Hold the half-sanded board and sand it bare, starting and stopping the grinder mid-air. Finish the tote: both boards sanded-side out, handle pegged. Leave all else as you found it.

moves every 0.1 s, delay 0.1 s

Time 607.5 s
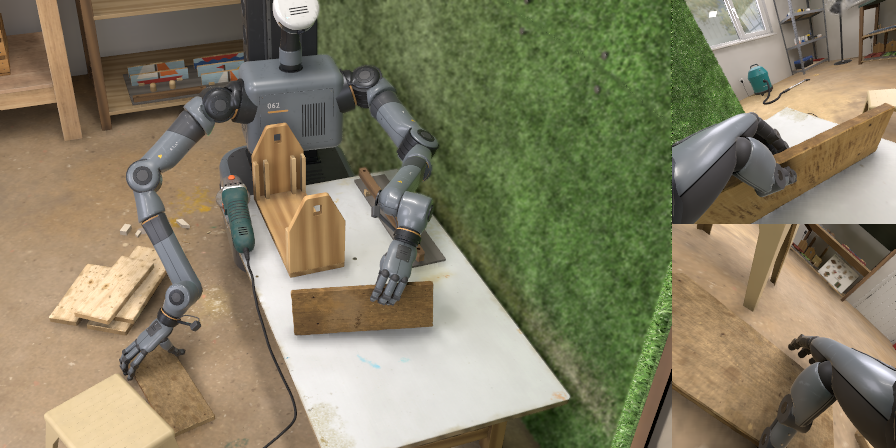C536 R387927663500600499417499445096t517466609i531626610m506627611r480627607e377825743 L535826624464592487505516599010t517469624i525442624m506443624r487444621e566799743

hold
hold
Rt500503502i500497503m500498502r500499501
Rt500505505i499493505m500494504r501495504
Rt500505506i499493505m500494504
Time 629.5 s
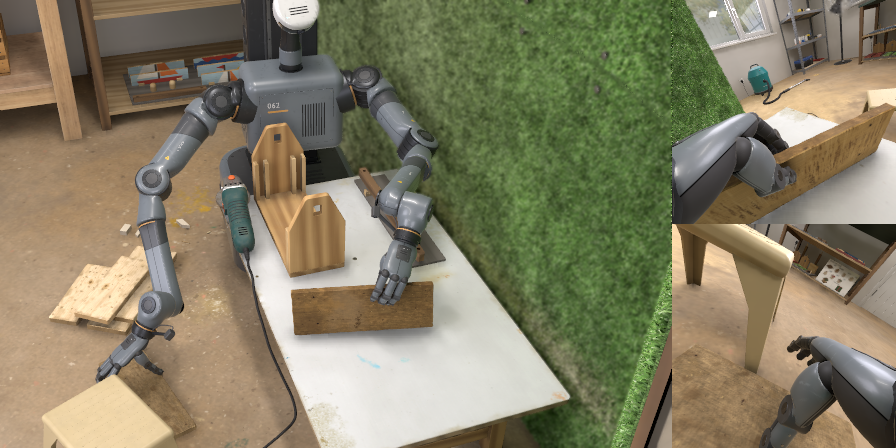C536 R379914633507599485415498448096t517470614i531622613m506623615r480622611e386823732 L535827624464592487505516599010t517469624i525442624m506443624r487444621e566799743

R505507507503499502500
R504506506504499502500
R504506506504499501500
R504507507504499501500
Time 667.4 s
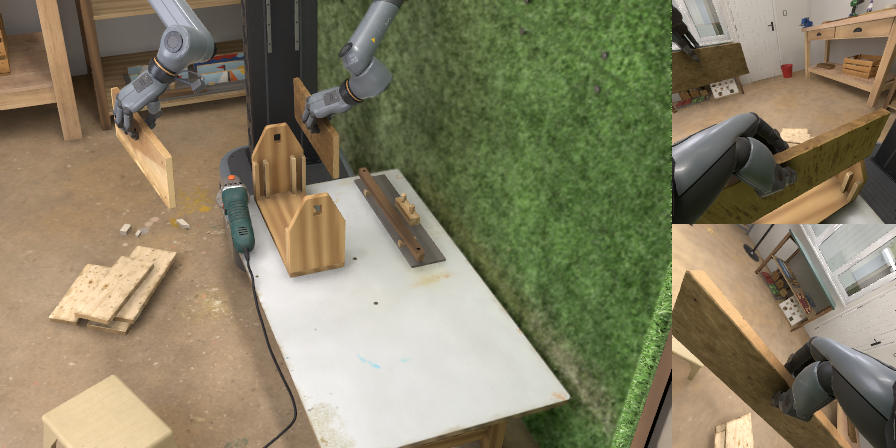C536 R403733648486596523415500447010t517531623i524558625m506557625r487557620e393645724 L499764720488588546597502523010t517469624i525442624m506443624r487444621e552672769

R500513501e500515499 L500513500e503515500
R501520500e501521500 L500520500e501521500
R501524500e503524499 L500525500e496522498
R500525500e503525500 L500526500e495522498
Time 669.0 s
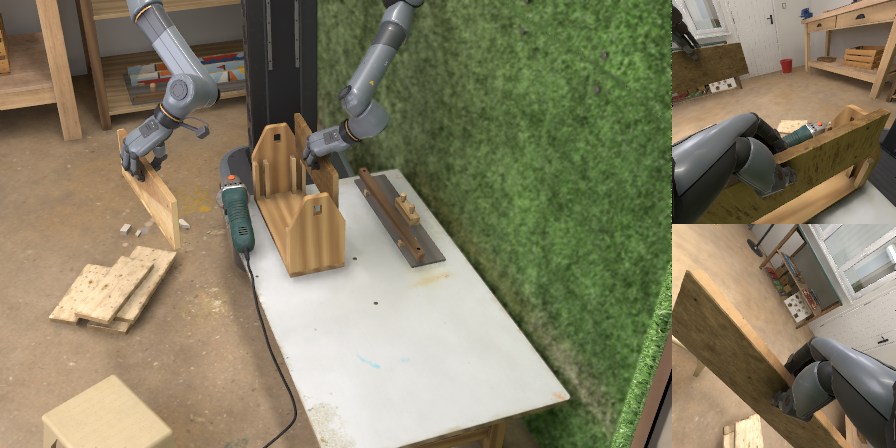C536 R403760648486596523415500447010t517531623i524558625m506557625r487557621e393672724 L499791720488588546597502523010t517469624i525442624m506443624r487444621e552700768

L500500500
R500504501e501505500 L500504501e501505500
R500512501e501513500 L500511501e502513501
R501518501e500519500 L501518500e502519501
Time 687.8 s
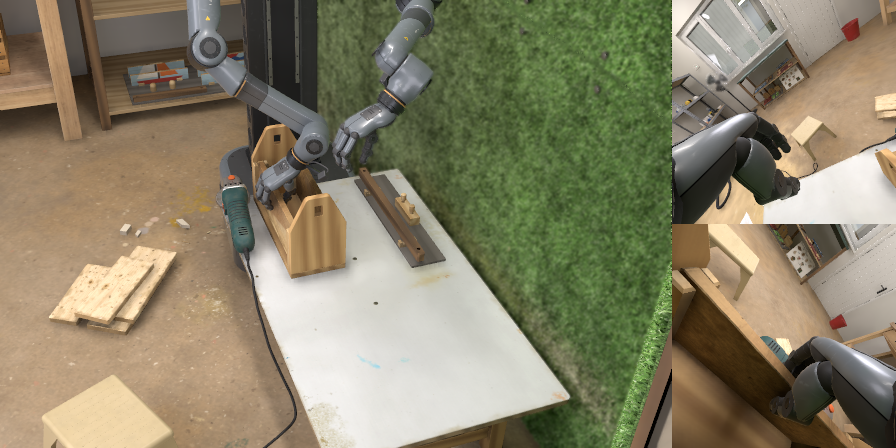C536 R471827718495596527406504467029t516523624i525568625m506568625r486567621e428728740 L519747645488599493587514548036t517480624i526427625m506427625r485426621e559694745

Rt500499500m500503500
Rr500502500
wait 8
R500497500
R500482500
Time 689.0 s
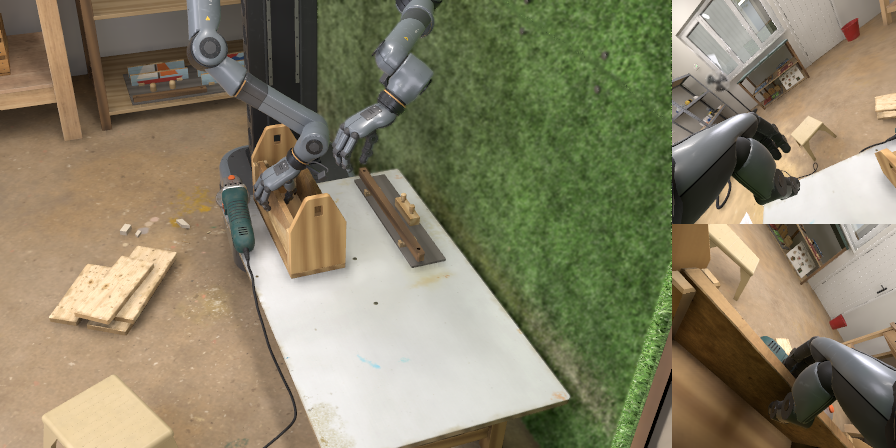C536 R471827718495596527406504467036t516520624i526573625m506573625r485573621e428728740 L519747645488599493587514548036t517480624i526427625m506427625r485426621e559694745

R500465500
R500457500e477490489
R500459500e481490490
R500475500
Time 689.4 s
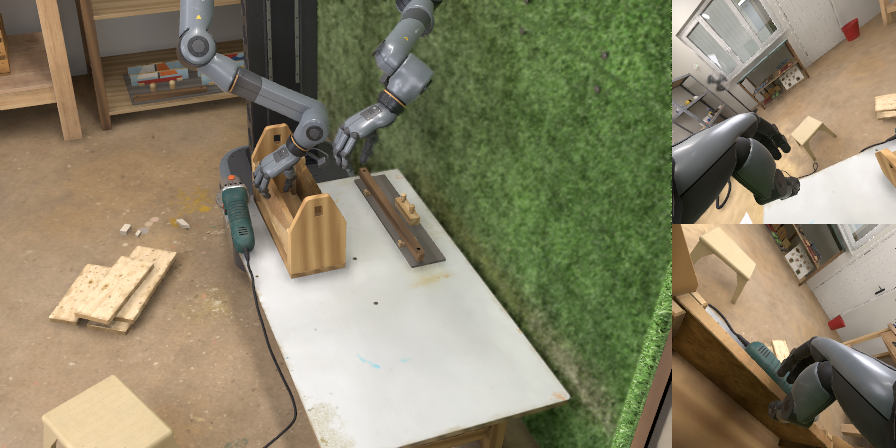C536 R471814718495596527406504467036t516520624i526573625m506573625r485573621e421725737 L519747645488599493587514548036t517480624i526427625m506427625r485426621e559694745

R500491501
hold
R500500500
hold
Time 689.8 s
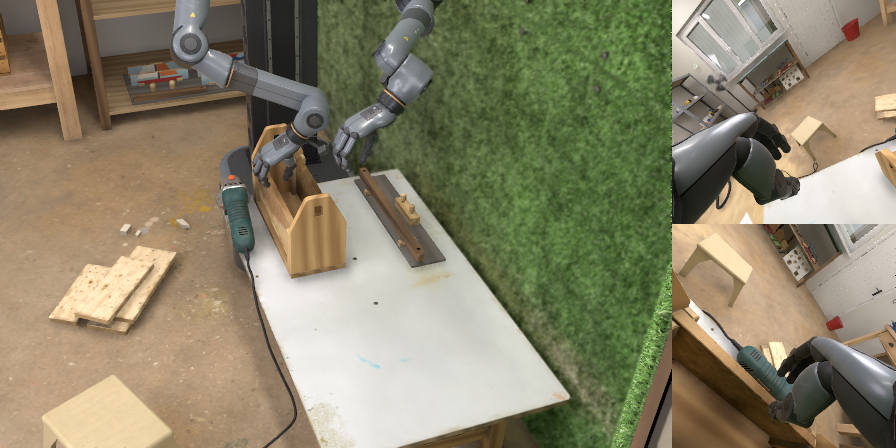C536 R471808718495596527406504467036t516520624i526573625m506573625r485573621e418724736 L519747645488599493587514548036t517480624i526427625m506427625r485426621e559694745

hold
hold
R501500501
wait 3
Ri500502500
Rt500493501i501510502m500505501r500495498
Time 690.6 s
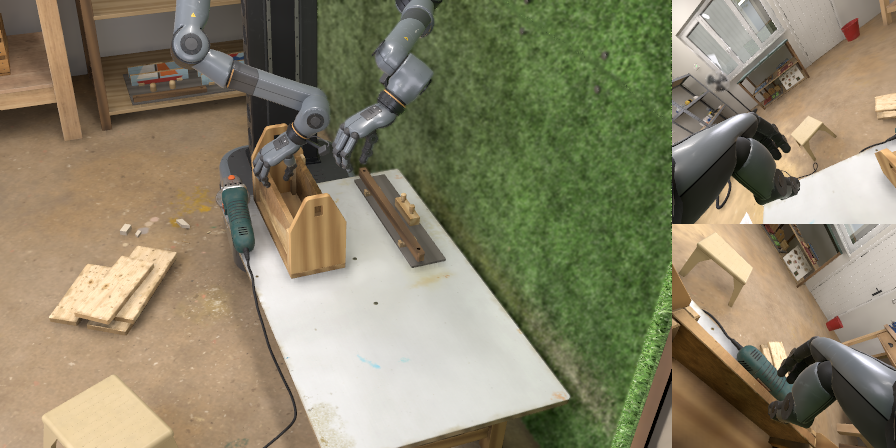C536 R471808718495596527406504467036t516520624i526573625m506573625r485573621e419724736 L519747645488599493587514548036t517480624i526427625m506427625r485426621e559694745

Rt500481501i502520502m500517502r502479487
Rt501472499i503528499m500527501r502468467
Rt501474497m500528499r501474457
Ri501513497m500519498r500487464
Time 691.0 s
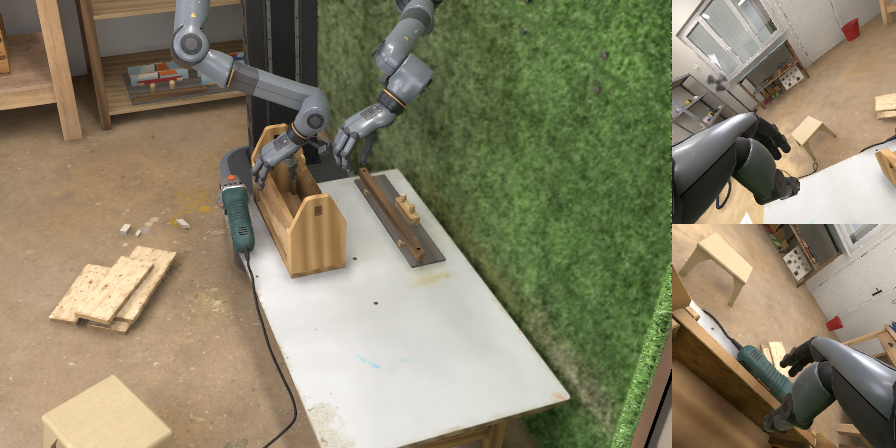C536 R471808718495596527406504467080t517499625i528598626m506593627r487546598e419724736 L519747645488599493587514548036t517480624i526427625m506427625r485426621e559694745

Ri501505498r500498478
Rr500499492
Rr500500495
hold
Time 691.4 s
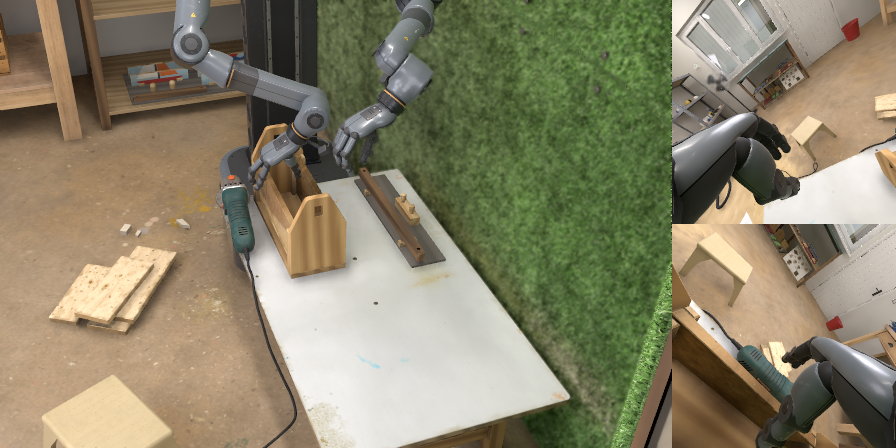C536 R471808718495596527406504467096t517488622i529602625m506607625r487540569e419724736 L519747645488599493587514548036t517480624i526427625m506427625r485426621e559694745

hold
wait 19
R502498500500493499500t500508502i500500499m500498500 L504492495502494503500
R505496499500485498500t500514502i499495500m500492500 L509485489505488506500
R507495499500481498500t500517502i499490500m500488500 L511482486506486507500
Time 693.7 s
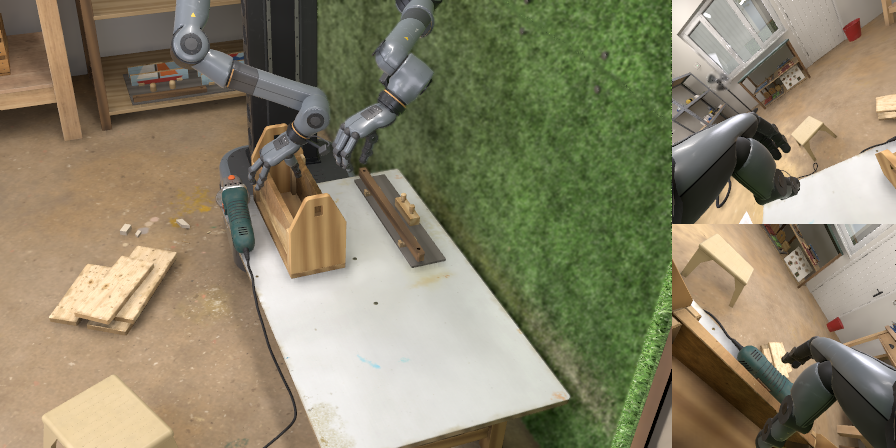C536 R471808718494596527407505463096t517489622i529601625m506607625r487540567e418724736 L520746644486599494585515551036t517480624i526427625m506427625r485426621e559694745

R506495500500481498500t500513500m500488500 L510482486506486506500
R506496500501482498500t500510500m500488500 L510482486506486506500
R506496500501482498500t500510500i500495499m500488500e497491491 L511482488507487507500
R507495499500482498500t500513500i499491499m500488500 L514481490507487507500
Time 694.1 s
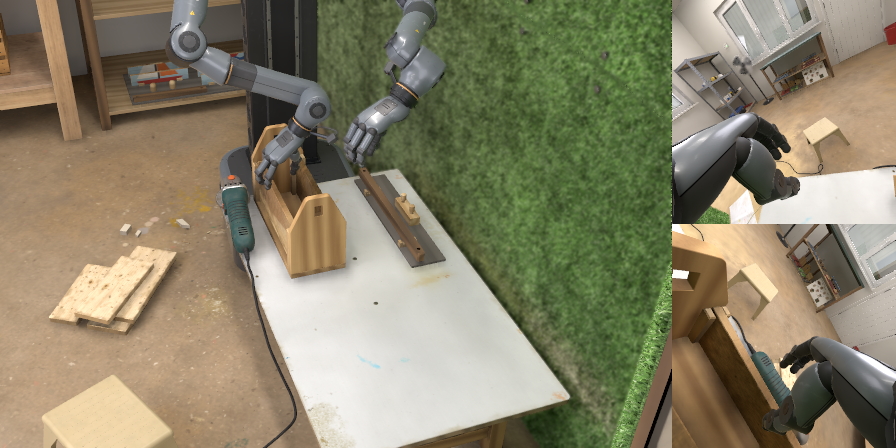C536 R474806718490596525421508439069t517507624i528591625m506593625r487540567e417721733 L524738639477597499571517569036t517480624i526427625m506427625r485426621e558689742

R506495499500482498500t500511500i499490500m500488500 L516480493507488507500
R507495500500482498500i499490500m500488500 L519480497509489508500
R506495500500482498500t500502500i499490500m500495500 L521479500509490509500
R506495500501482498500t499502500i500495500m500495500 L523479504510491509500
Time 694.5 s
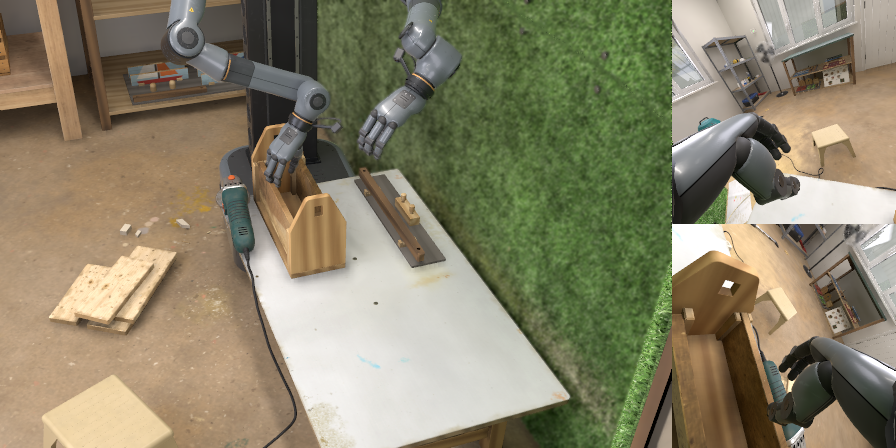C536 R477804718486597522441510420044t517519624i527580625m506578625r487540567e415718730 L530729636466594505555516582036t517480624i526427625m506427625r485426621e558684740

R506496501501482498500t500501500m500498500e496489491 L526478508511492510500
R507496500500482498500t500509498i500497499m500494499r500501498 L527478511511493510500
R507495500500482498500t500501500i500498500m500499500r500501500 L526480511510493509500
R508496501500482498500t500499500 L516487507506496506500
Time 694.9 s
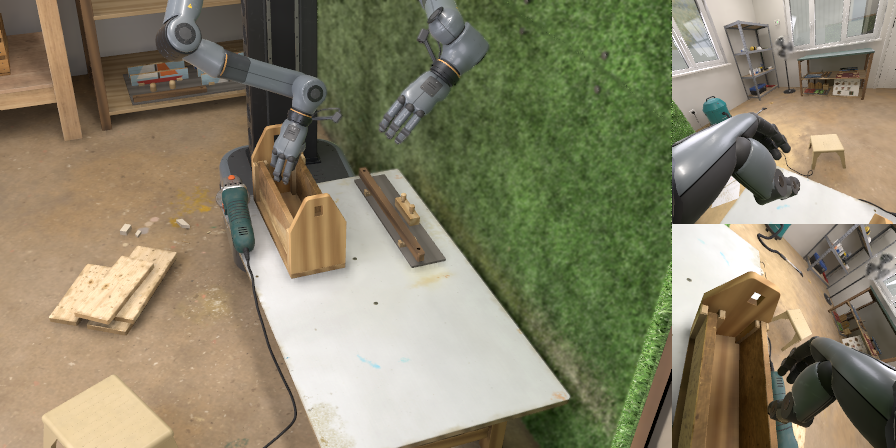C536 R479802717483597519465512407036t517522624i526575625m506573625r487540567e414713726 L541720639452586514542509590036t517480624i526427625m506427625r485426621e562679741

R508497501500482498500r500500501
R508497501500482498500 L500500500
R509497502500482499500e500490492
R510498503500481499500e502490492
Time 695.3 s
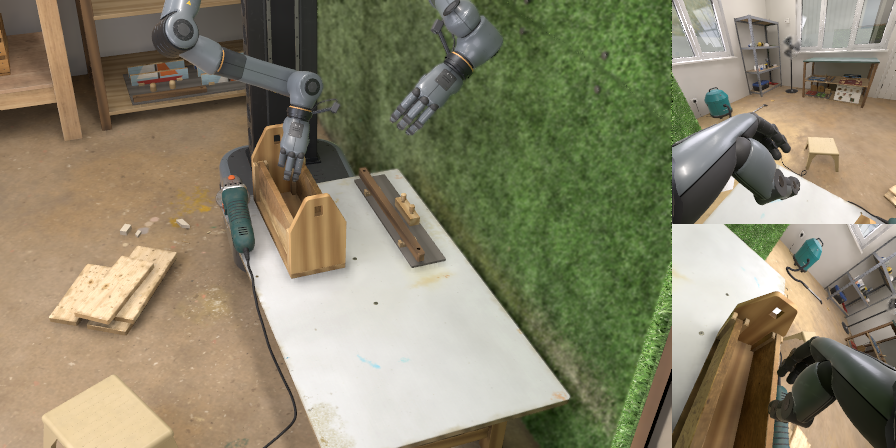C536 R483800718482597514491512401035t517521624i526573625m506573625r487541567e412710724 L545716641447583516538507592036t517480624i526427625m506427625r485426621e564678742

R511498503500481499500e502491493
R511499503499482499500e502493495
R512500504499482499500e504494495
R514500505499482499500e506494495
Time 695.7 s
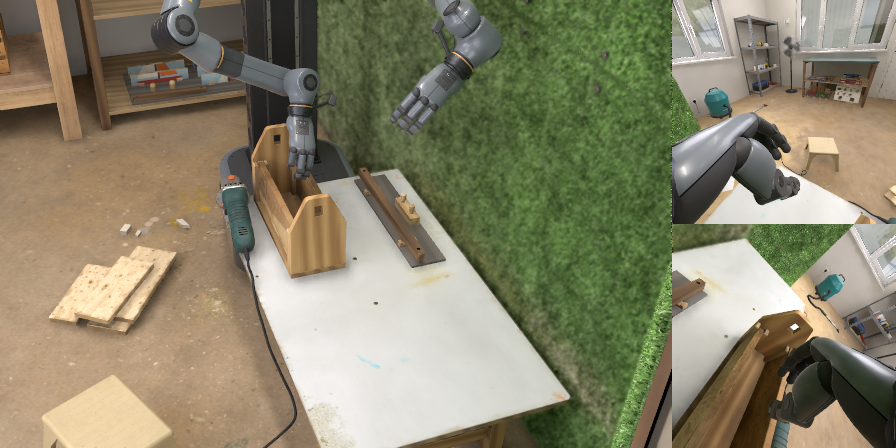C536 R487800719480598508519512403036t517521624i526573625m506573625r487541567e414706721 L545716641447583516538507592036t517480624i526427625m506427625r485426621e564678742

R515501505499482500500
R516502506498482500500
R518504508498482500500
R520504508497482500500
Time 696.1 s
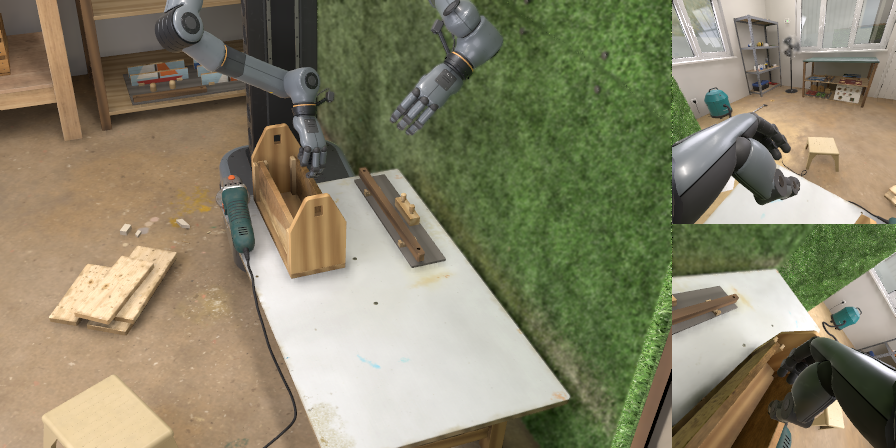C536 R494800721479598500545510411036t517521624i526573625m506573625r487541567e417705719 L545716641447583516538507592036t517480624i526427625m506427625r485426621e564678742

R521505509497482501500e519500498
R523507510496482501500e522501499
R524508512496482501500e523503501
R524508512496483501500e522504503
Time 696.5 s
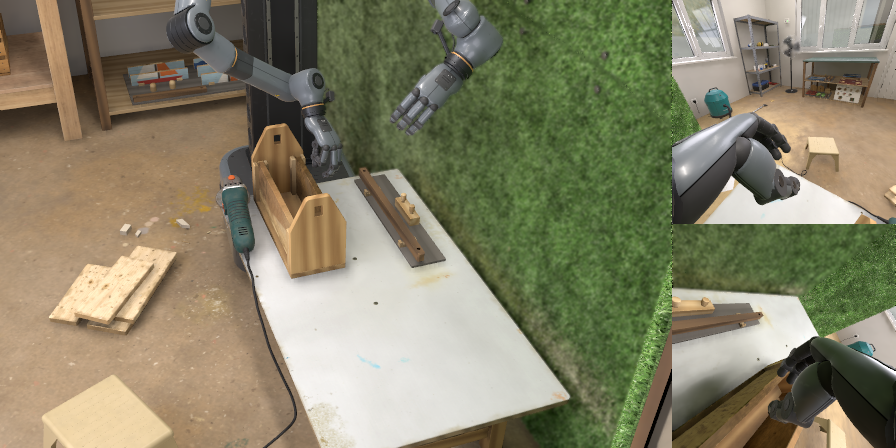C536 R503803724479597489567506426036t517521624i526573625m506573625r487541567e425705719 L545716641447583516538507592036t517480624i526427625m506427625r485426621e564678742

R524508512495483501500e522504504
R524508512495482501500e522503504
R524508512495482501500e522502504
R523508511496483501500e520504506
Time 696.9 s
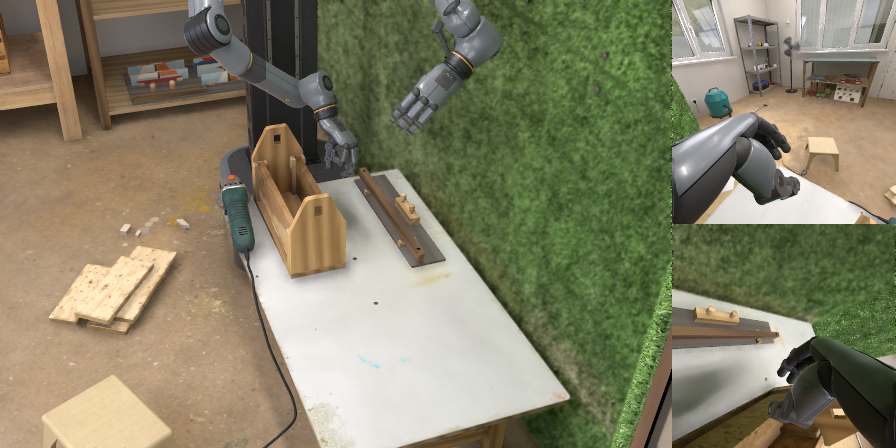C536 R513806729482596477584503446036t517521624i526573625m506573625r487541567e434706720 L545716641447583516538507592036t517480624i526427625m506427625r485426621e564678742

R523509512496483501500e515508509
R522509512495482501500e510512511
R522508512495482501500e508514513
R522508512495483501500e508514513
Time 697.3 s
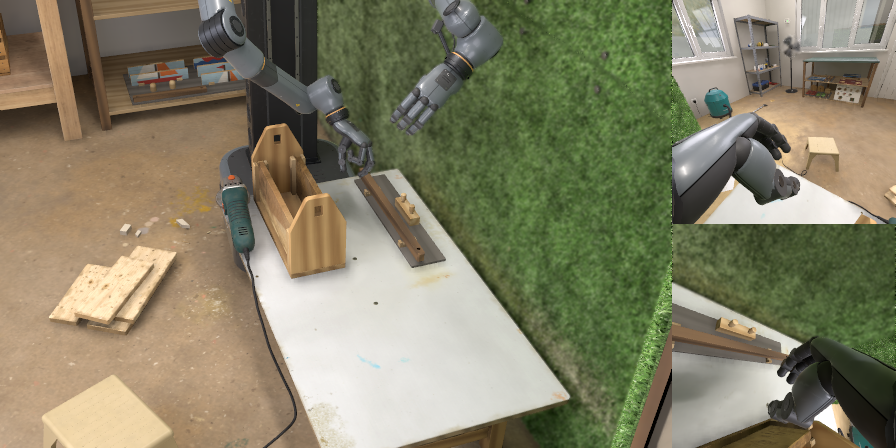C536 R523810734488593466595502470036t517521624i526573625m506573625r487541567e441710724 L545716641447583516538507592036t517480624i526427625m506427625r485426621e564678742

R522509513495483501500e509513514
R522509512494482501500e509513514
R522508512494482501500e509512515
R522509512495482501500e509512515
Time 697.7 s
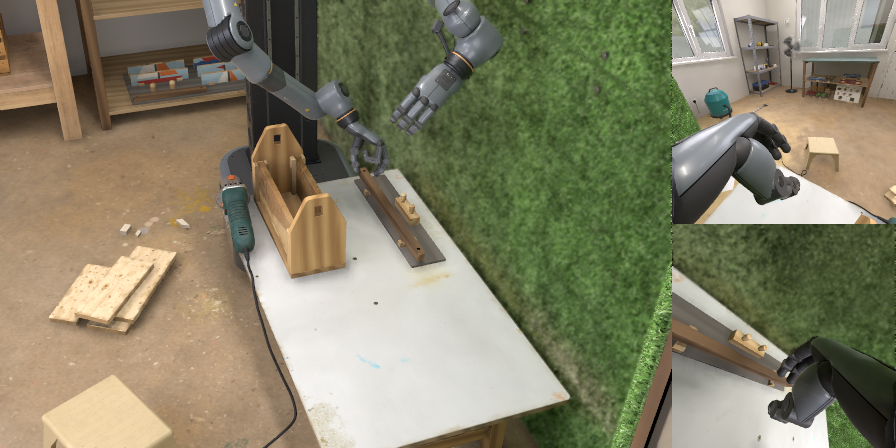C536 R533813739496590457600502495036t517521624i526573625m506573625r487541567e445715730 L545716641447583516538507592036t517480624i526427625m506427625r485426621e564678742

R522509512495483501500e509511516
R522509512495483501500e510510517
R520508511495484501500e509509517
R512505506497490500500
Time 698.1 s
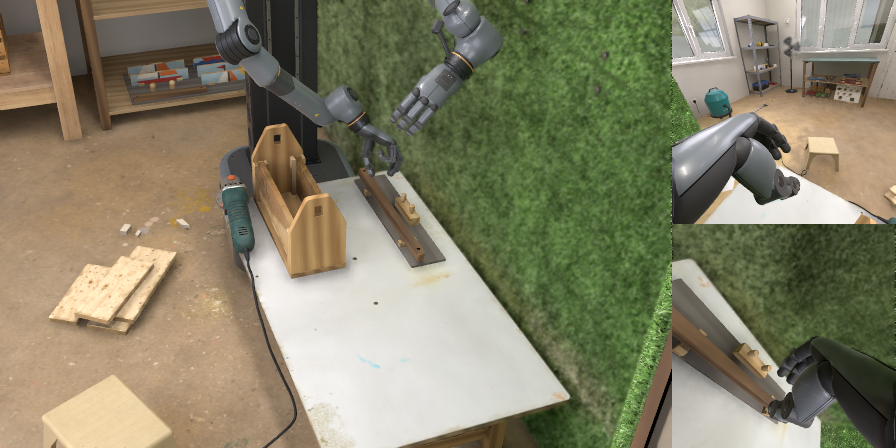C536 R543817744507586450598505521036t517521624i526573625m506573625r487541567e450720737 L545716641447583516538507592036t517480624i526427625m506427625r485426621e564678742

hold
hold
hold
hold
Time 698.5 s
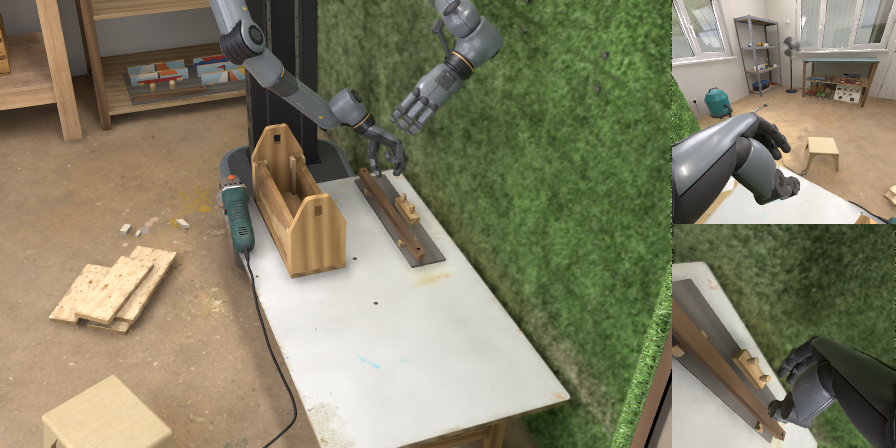C536 R546818745511585448595505529036t517521624i526573625m506573625r487541567e451721740 L545716641447583516538507592036t517480624i526427625m506427625r485426621e564678742

R500499501500499500500
L500502500
R500500500500500500500e500502496 L500505500e501502500
Re499504494 L500507500e501506500
Re499504492 L500508500e501509500
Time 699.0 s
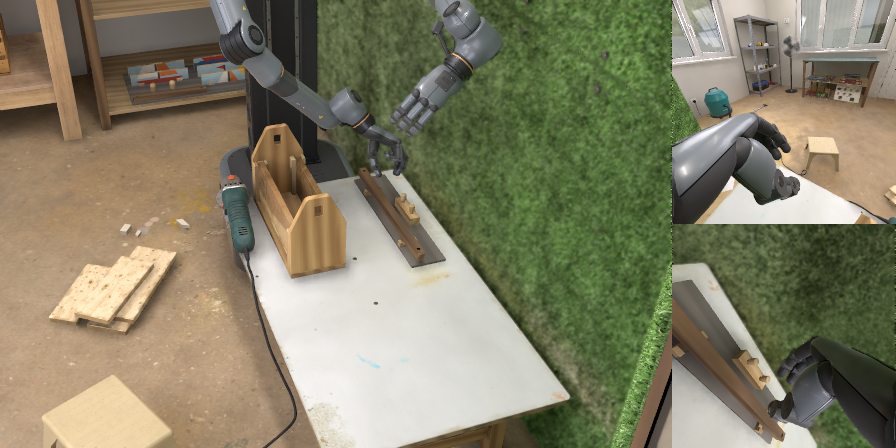C536 R547818746512585448595505530036t517521624i526573625m506573625r487541567e451722739 L544717641447583516539507592036t517480624i526427625m506427625r485426621e564678742

Re499504492 L499509501e500510500
R500499500e498505491 L500511501e500511500
Re499505490 L500513500e499513500
Re499506489 L500514500e499514500
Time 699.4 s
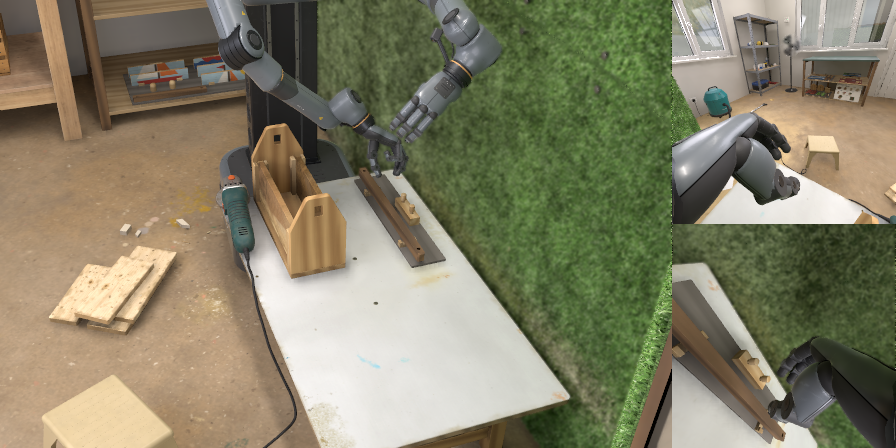C536 R546818746511585448595505530036t517521624i526573625m506573625r487541567e450724736 L545722641447583517539507592036t517480624i526427625m506427625r485426621e564683742

Re498507489 L500516500e500516500
Re498508489 L500517500e500517500
Re499508489 L500518500e500518500
Re499508489 L500519500e500520500
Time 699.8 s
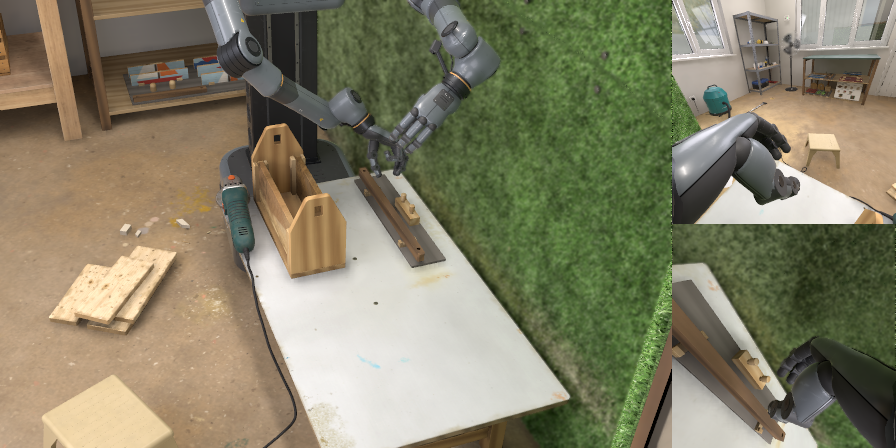C536 R547818746511585448595505530036t517521624i526573625m506573625r487541567e450727731 L545729641447583516539507592036t517480624i526427625m506427625r485426621e564690742

R500499500e499508489 L500520500e500521500
Re499508489 L499521501e499521500
Re500508490 L500521500e499520499
Re500508490 L500522500e499520499
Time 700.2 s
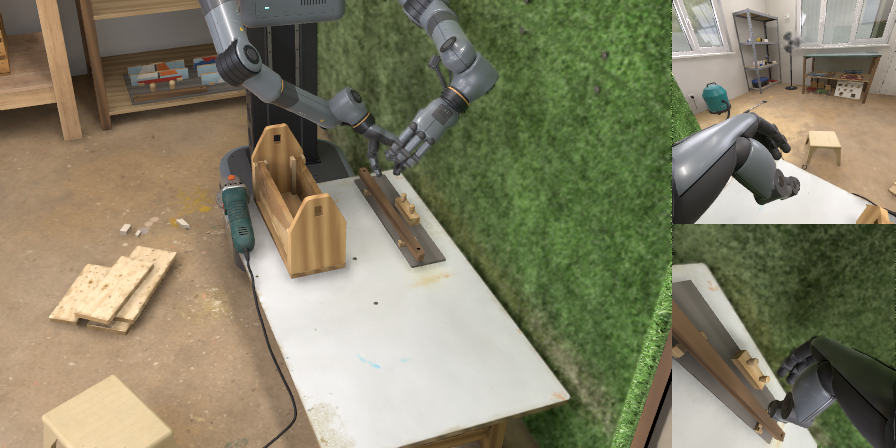C536 R546818746511585448595505530036t517521624i526573625m506573625r487541567e449730726 L545737641447583516539507592036t517480624i526427625m506427625r485426621e564698742

Re500509491 L500523500e499521500
Re499508492 L500523500e499521500
Re500508492 L500521500e499519500
Re500508492 L500519500e500519500
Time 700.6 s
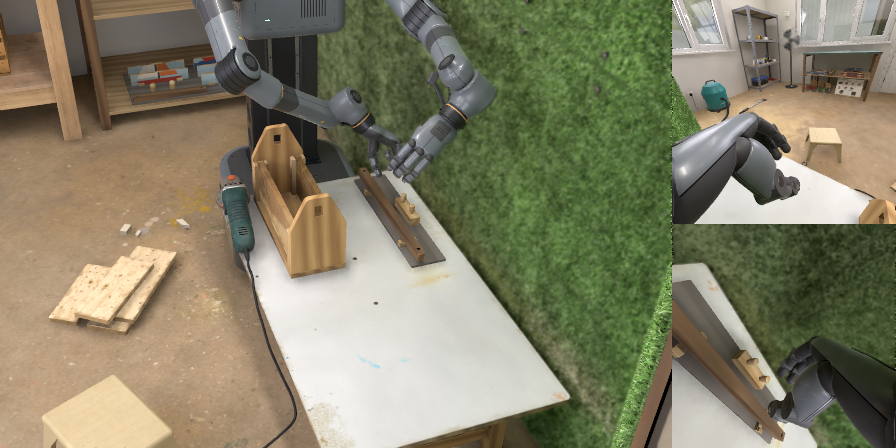C536 R546818745511585448595505530036t517521624i526573625m506573625r487541567e449734723 L545747641447583516538507592036t517480624i526427625m506427625r485426621e564707741

Re500508492 L500520500e500520500
Re500508493 L500521501e500521500
Re500507494 L500518501e500519500
R500500501e500507494 L500515500e500517500
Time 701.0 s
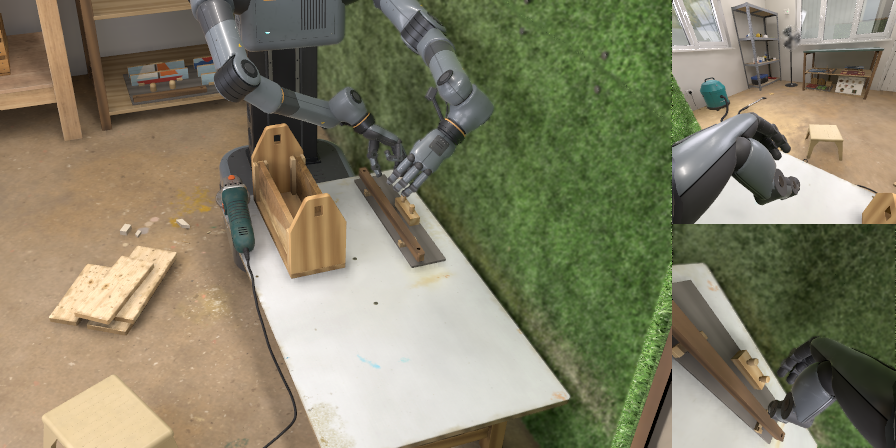C536 R546818745511585448595505530036t517521624i526573625m506573625r487541567e449737719 L545756641447583516539507592036t517480624i526427625m506427625r485426621e564716741

Re500508494 L499517500e500518499
Re500508494 L500519500e500518500
Re500507494 L500519500e500518500
Re500507495 L500518500e500519500
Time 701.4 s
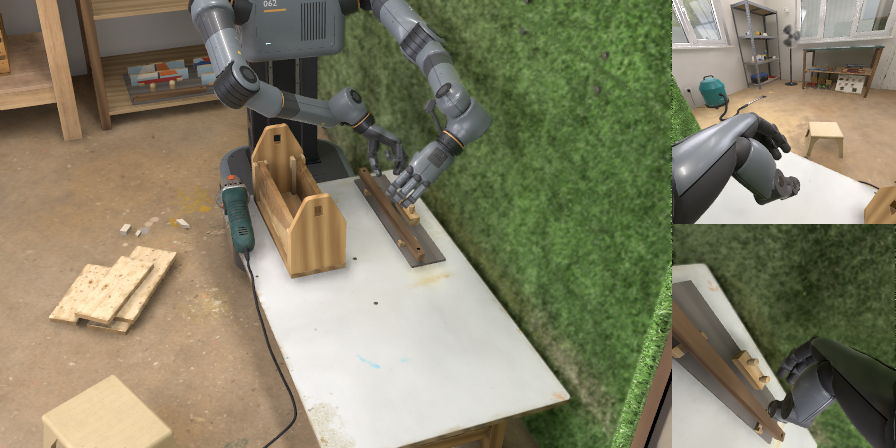C536 R546818746511585448595505530036t517521624i526573625m506573625r487541567e449740717 L544764641447583517539507592036t517480624i526427625m506427625r485426621e564724741

Re500507495 L500517500e500518500
Re500507495 L500516500e501518500
Re500508495 L500514500e502519500
Re500507496 L500513501e501517500
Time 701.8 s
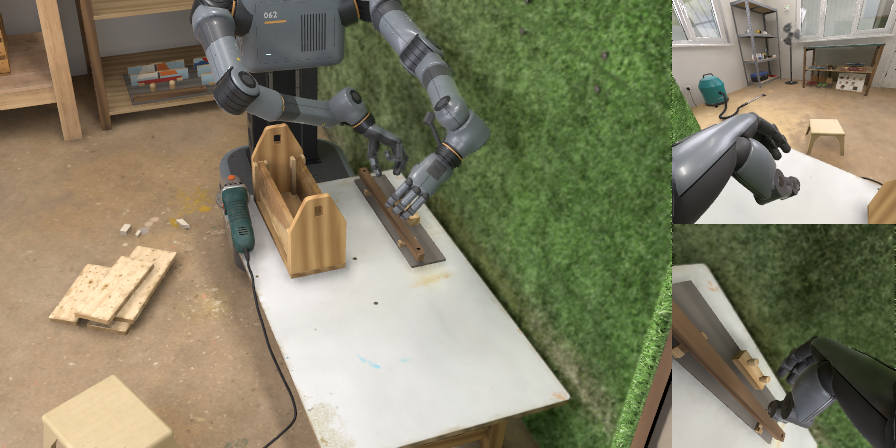C536 R546818746511585448595505530036t517521624i526573625m506573625r487541567e448743715 L545771641447583516538507592036t517480624i526427625m506427625r485426621e564732741

Re500505497 L500511500e500513500
Re501504498 L500510500e500509500
R500501500e501503499 L500508500e500507500
Re501502499 L500506500e500506500
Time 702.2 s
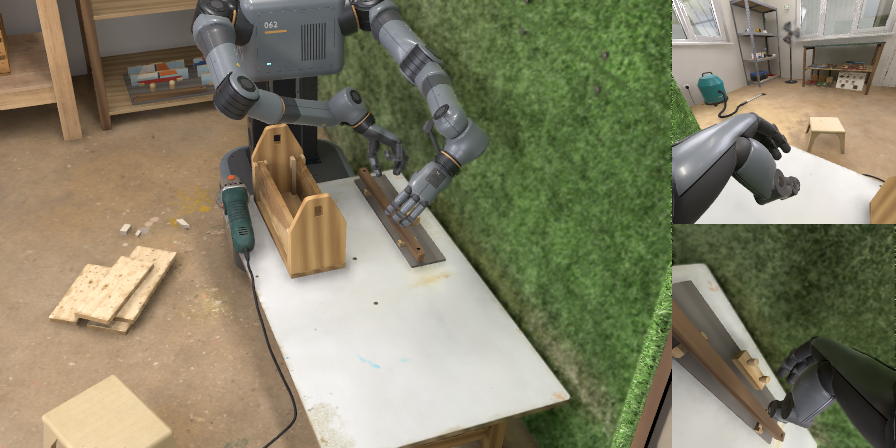C536 R546818745511585448595505530036t517521624i526573625m506573625r487541567e448745713 L545776641447583516539507592036t517480624i526427625m506427625r485426621e564737742

R500501501 L499505501e501506500
Le501504500
hold
hold
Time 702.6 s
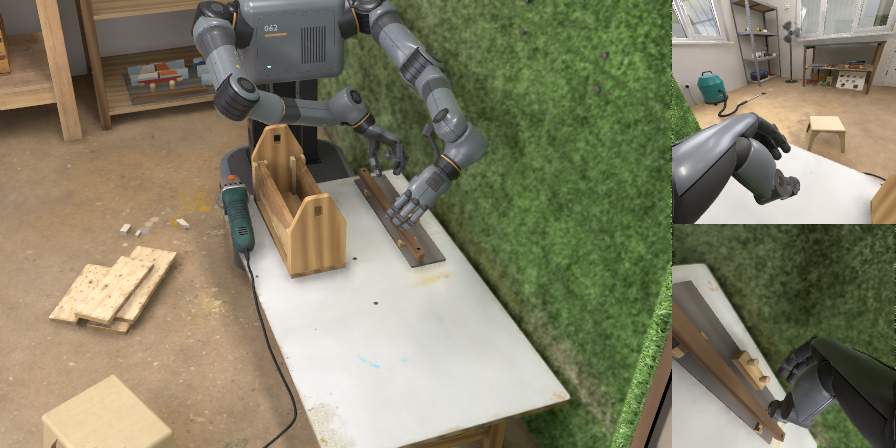C536 R546818746511585448595505530036t517521624i526573625m506573625r487541567e448746713 L545778641447583516538507592036t517480624i526427625m506427625r485426621e564740742

hold
R501520501501500500500
R501539502503500501500
R501546502503500501500
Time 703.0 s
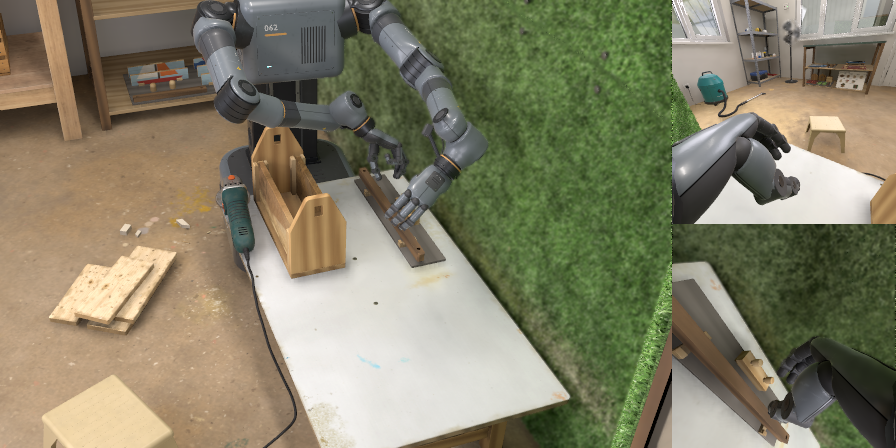C536 R547824746511585449595506530036t517521624i526573625m506573625r487541567e449748714 L544778641447583516538507592036t517480624i526427625m506427625r485426621e564740742

R501543500502500500500e502525511
R501535496502500500500
R502526492
R502521489
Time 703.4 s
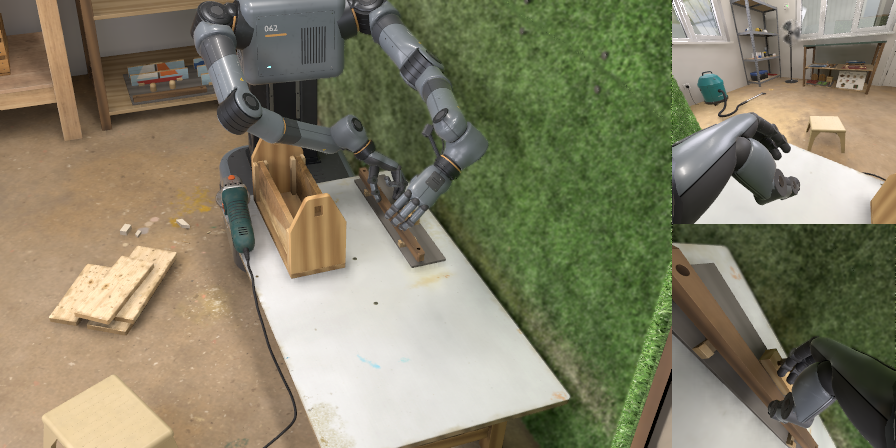C536 R547841745510587452595505530036t517521624i526573625m506573625r487541567e449759718 L545778641447583516538507592036t517480624i526427625m506427625r485426621e565740742

R501519490
R501512493
hold
Ri500503500
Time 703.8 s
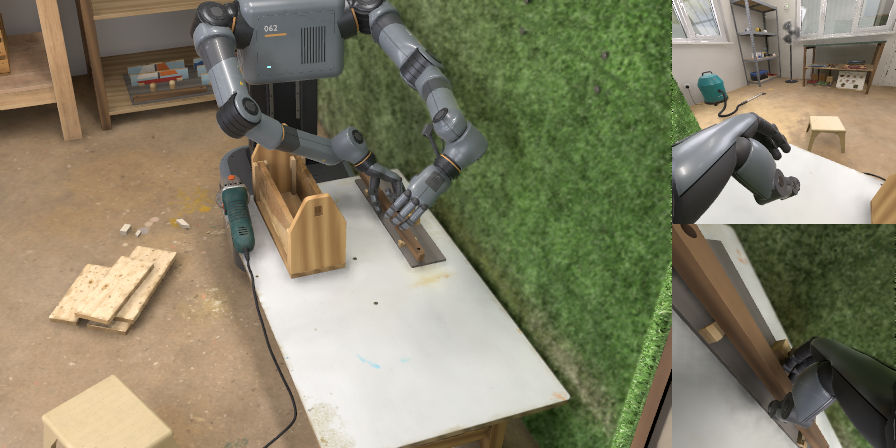C536 R548847742511587453595505530034t517521624i526570625m506572624r487541567e448763720 L544778641447583516539507592036t517480624i526427625m506427625r485426621e565740742

Rt500506500i500496500m500495500
hold
R500502499i500496500m500495500
Rt500505500i500495500m500495500
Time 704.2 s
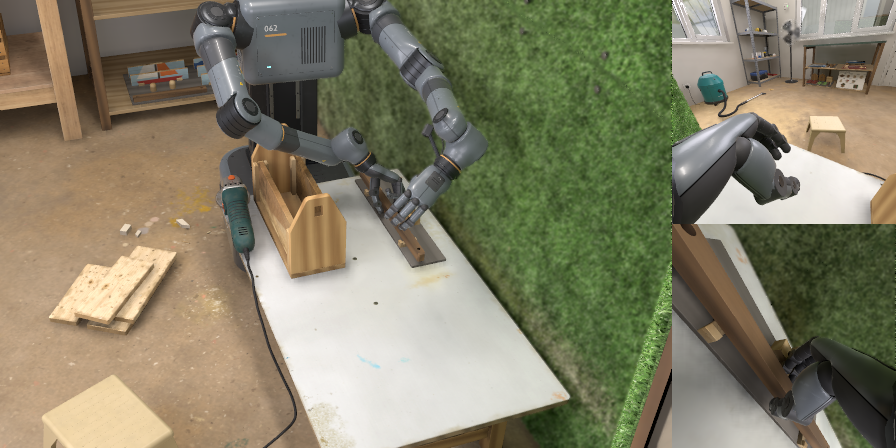C536 R548847742511587453595505530025t517525624i525567625m506568624r487541567e448763720 L544778641447583516538507592036t517480624i526427625m506427625r485426621e565740742

Rt500504500i500495500m500495500
Rt500504500i500495500m500495500
Rt500505500i500495500m500495500
Rt500502500i500499500m500499500
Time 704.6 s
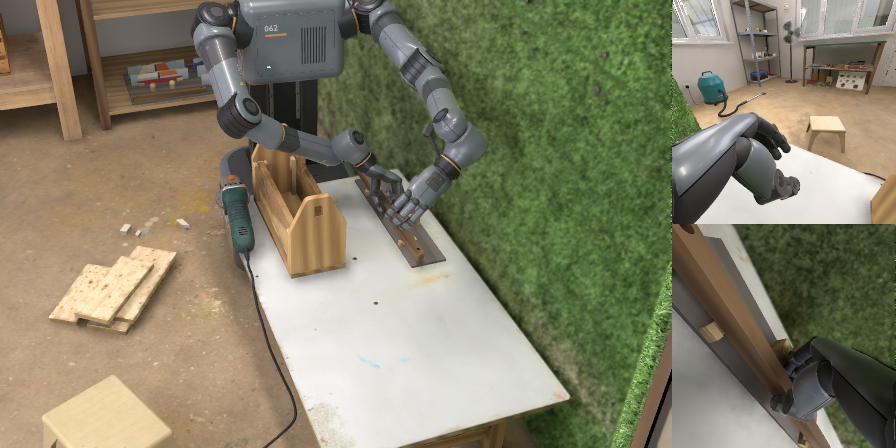C536 R548847742510587452595505530018t517528624i525563625m506563625r487541567e449763720 L545778641447583516538507592036t517480624i526427625m506427625r485426621e565740742

Rt501515495i499493497m500494497r500500498
Rt503529489i499487495m500488494r500500497
Rt505537483i499482493m500483492
Rt505535484m500484492r500500497
Rt505535484i498480493m500482492r500500497
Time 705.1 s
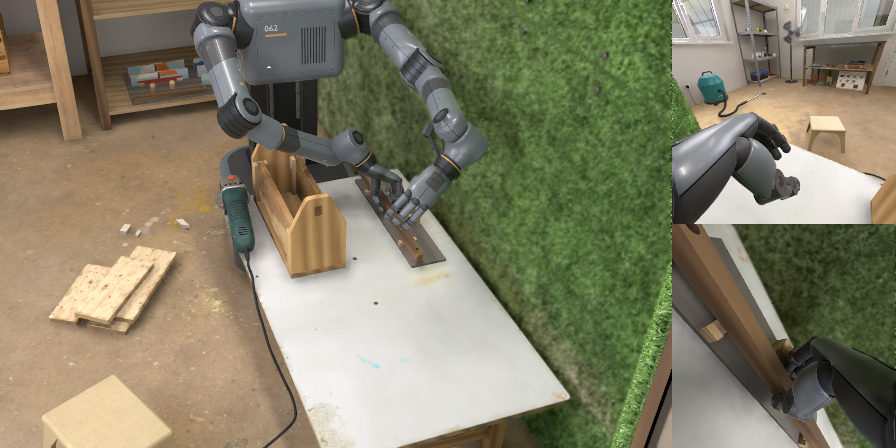C536 R548847742510587452595505530014t517531623i525562625m506562624r487541564e449763720 L545778641447583516538507592036t517480624i526427625m506427625r485426621e565740742

Ri498480492m500482491
Rr500500497
hold
hold
Rr500501497
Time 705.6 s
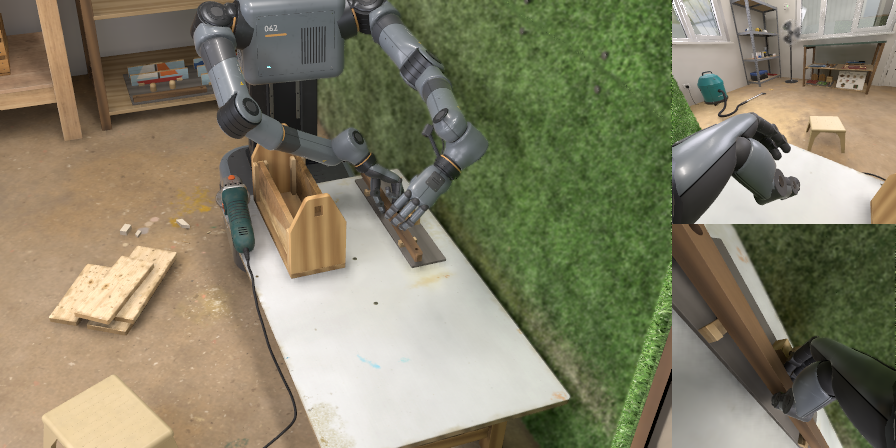C536 R548847742510587452595505530014t517532623i525562625m506562624r487541560e449763720 L545778641447583516538507592036t517480624i526427625m506427625r485426621e565740742

hold
hold
hold
Rr500501499
R500488499
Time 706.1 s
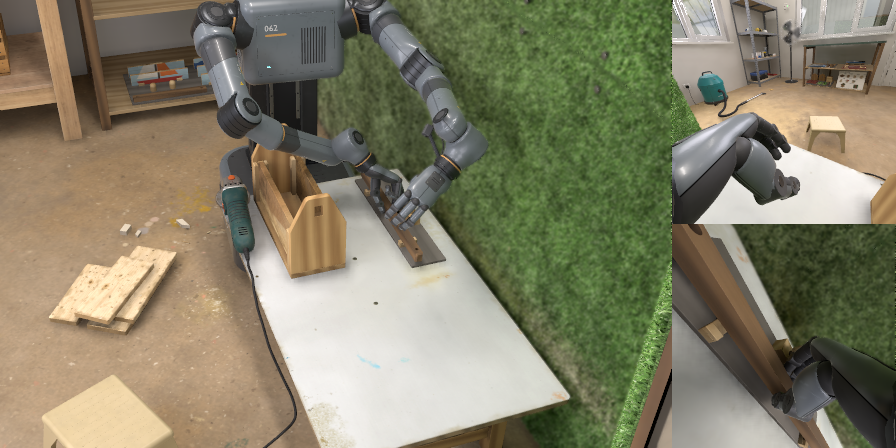C536 R548847742510587452595505530014t517532623i525562625m506562624r487542557e449763720 L544778641447583516538507592036t517480624i526427625m506427625r485426621e565740742

R500468496e501476487
R500459484500501502500
R500464469500501503500
R500473457500501504500
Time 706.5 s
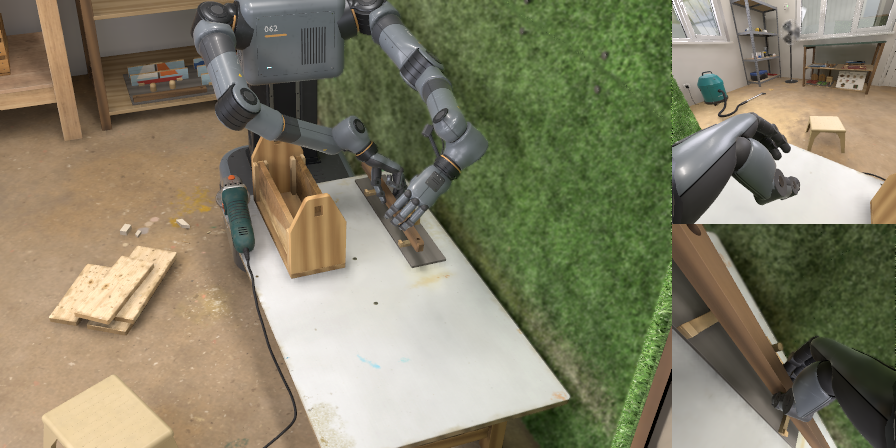C536 R548835737508587452595507529014t517532623i525562625m506562624r486543556e448754716 L544778641447583516538507592036t517480624i526427625m506427625r485426621e565740742

R499479452500502505500
R500481450500502505500e501465492
R500482450500501504500e502465494
R499483450500501504500e505466497
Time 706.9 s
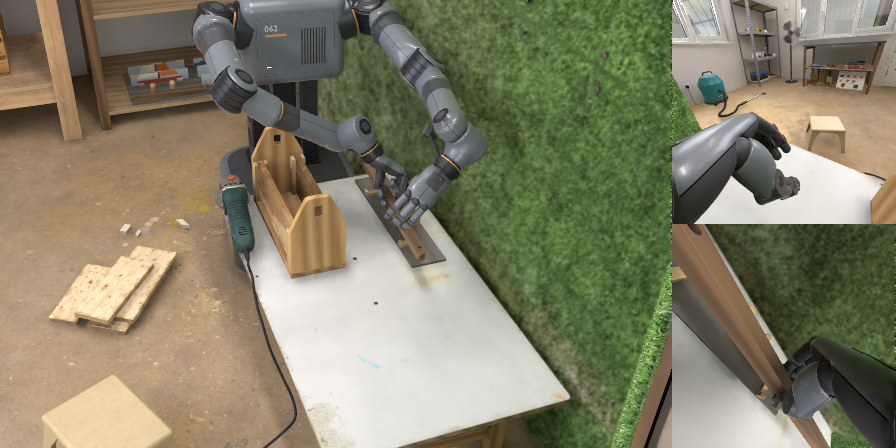C536 R548826716502588452595513527014t517532623i525562625m506562624r486543556e447740711 L545778641447583516538507592036t517480624i526427625m506427625r485426621e565740742

R499483451500502505500
R498483450499502505500
R497484451500501504500
R496483450500501503500
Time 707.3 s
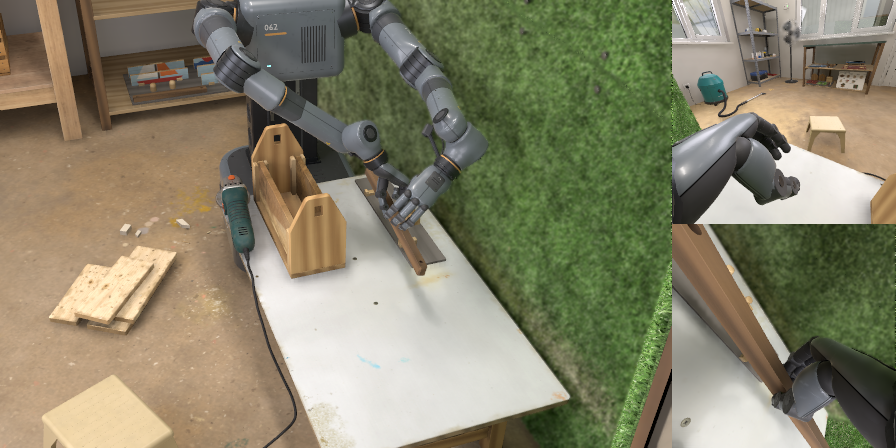C536 R547819695495588452595520526014t517532623i525562625m506562624r486543556e450726711 L544778641447583516538507592036t517480624i526427625m506427625r485426621e564740742

R494483451500501502500
R492485452500500502500
R490486452
R488488455500499501500
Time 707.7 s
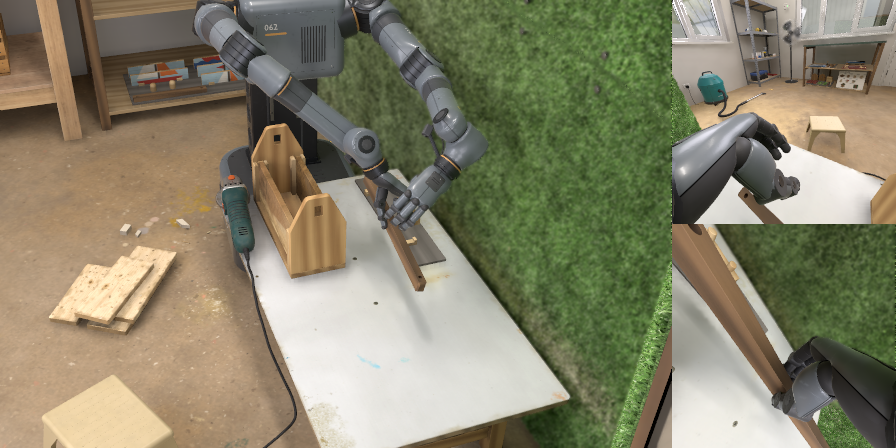C536 R544813674492588453594522526014t517532623i525562625m506562624r486543556e454716712 L545778641447583516538507592036t517480624i526427625m506427625r485426621e564740742

R484489457500499500500
R482492461500498498500
R480493462500497497500
R477494462500497496500
